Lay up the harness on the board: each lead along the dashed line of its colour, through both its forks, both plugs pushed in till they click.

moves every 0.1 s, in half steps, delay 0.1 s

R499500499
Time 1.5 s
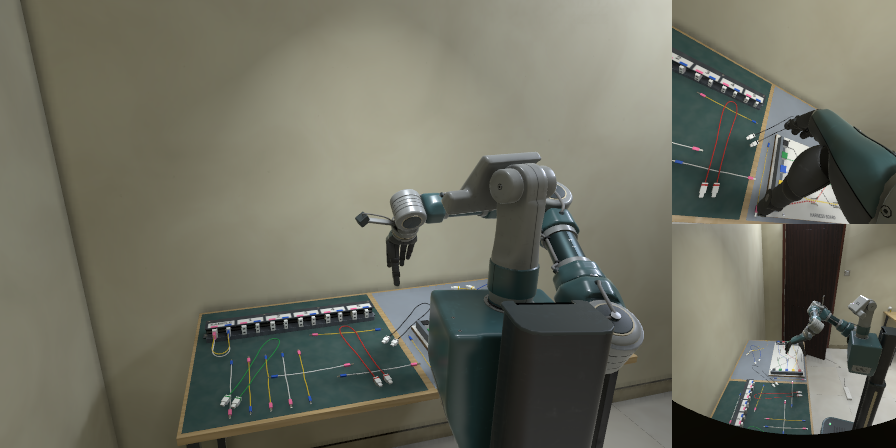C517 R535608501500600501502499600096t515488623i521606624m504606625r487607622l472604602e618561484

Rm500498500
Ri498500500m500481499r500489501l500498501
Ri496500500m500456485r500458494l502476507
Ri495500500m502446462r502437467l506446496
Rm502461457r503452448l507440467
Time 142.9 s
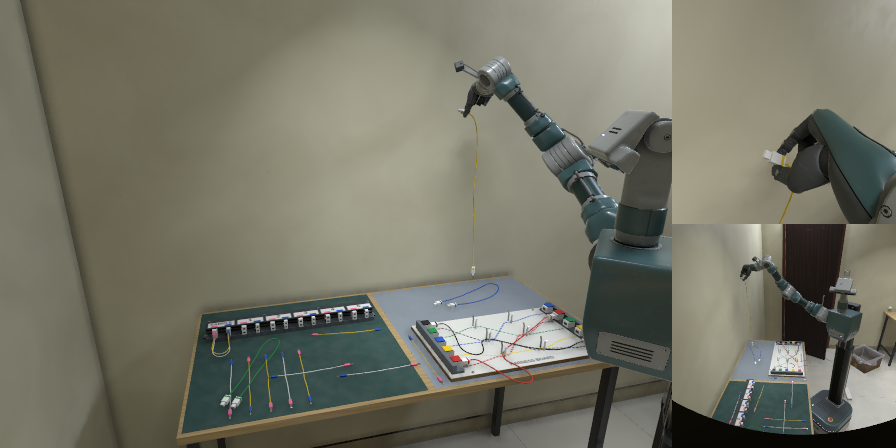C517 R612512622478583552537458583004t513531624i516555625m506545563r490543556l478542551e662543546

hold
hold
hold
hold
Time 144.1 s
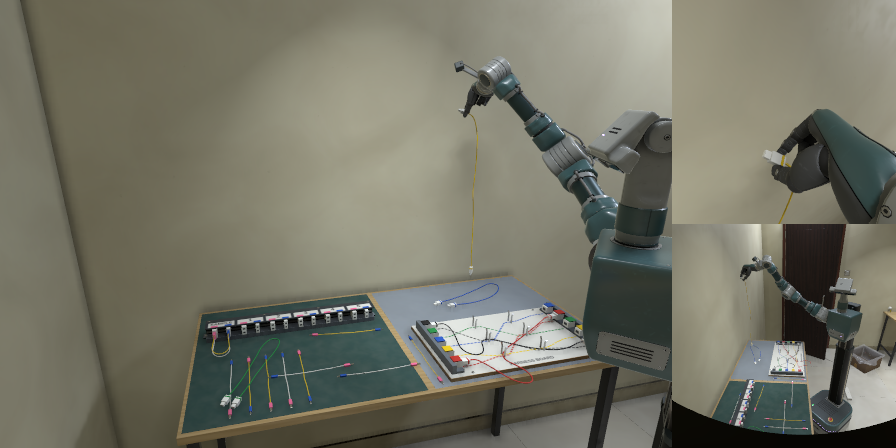C517 R612512622478583552537458583004t513531624i516555625m506545563r490543556l478542551e662543546

hold
hold
hold
hold
hold
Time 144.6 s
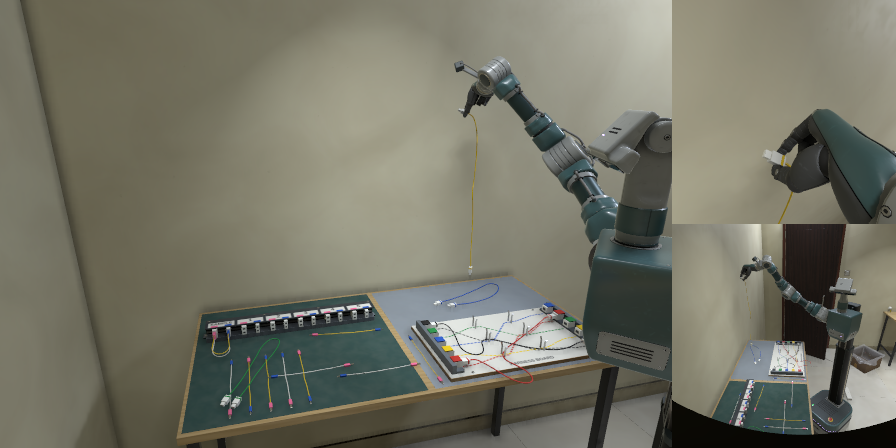C517 R612512622478583552537458583004t514532624i516555626m506545563r490543556l478542551e662543546

hold
hold
R490500485497492497500
R476500470496484493500e503496497
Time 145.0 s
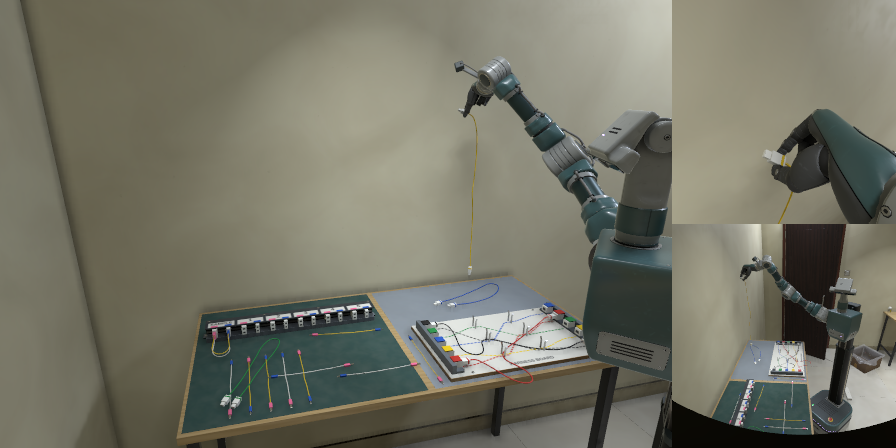C517 R612512622478583552537458583004t514532624i516555626m506545563r490543556l478542551e662543546

R452502446491468487500e499492496
R435502427488454481500e490490495
R420504413487444474500e481490493
R415504407489442472500
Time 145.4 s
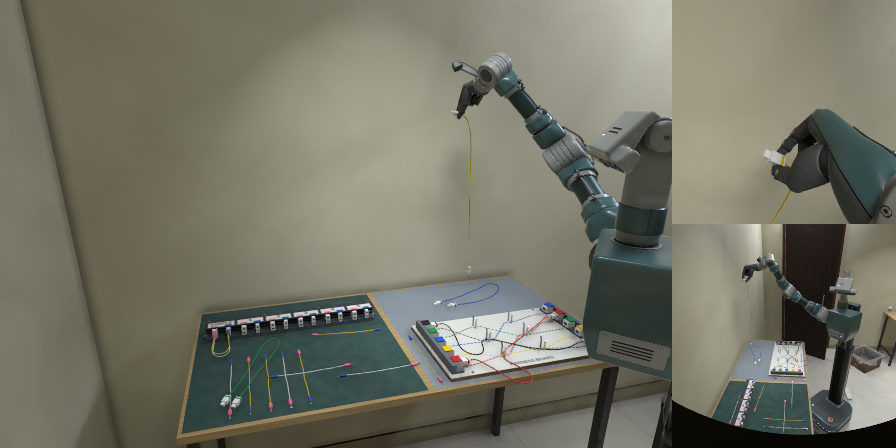C517 R603513613476587542516461590004t514532624i516555626m506545563r490543556l478542551e662542545

R415504407493442471500
R415506407496442471500
R416506409500442470500
R416506409503442470500e457484482
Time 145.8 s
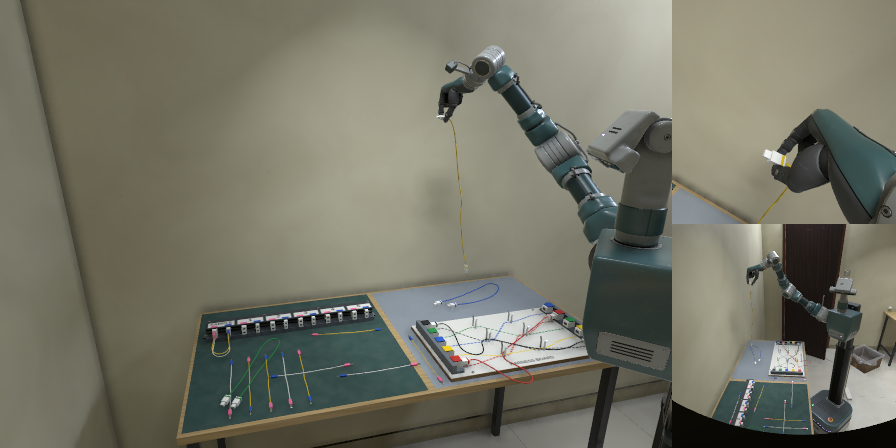C517 R583515593482594527466468589004t514532624i516555626m506545563r490543556l478542551e655539543

R418506407506442471500e456484480
R419504406510442472500e453486480
R418506407513442472500e450490480
R419506409517442474500
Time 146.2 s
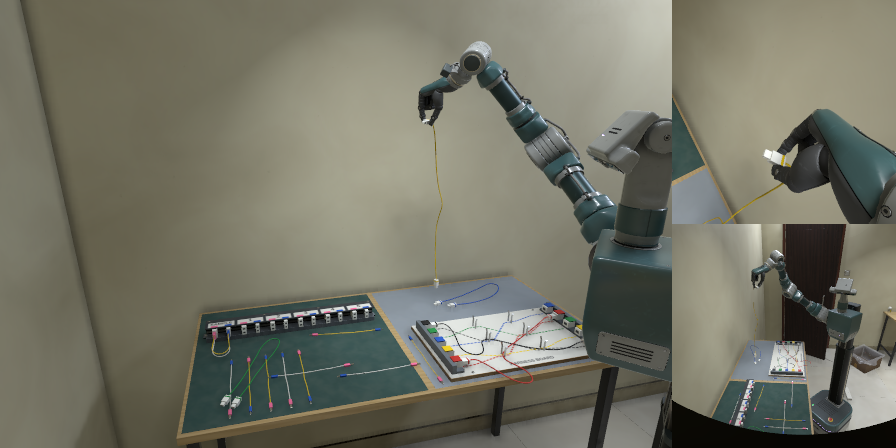C517 R569516577490596526432474569004t514532624i516555626m506545563r490543556l478542551e646536539

R419508409518442476500
R419508406521442479500
R421508405522442480500
R422508406525444480500
